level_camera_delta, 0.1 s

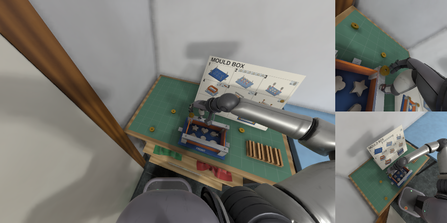R 147 485 327, 0 100 0, -62 0 78, 41, tips 12 15 105, 21 68 106, 6 68 106, -9 34 55. Base. Head 0 54. Camera 1352, 0 81 58, 100 0 0

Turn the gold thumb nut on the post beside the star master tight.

R518501485500500500495t500500500i498494499m499496499r500500500 B500500500
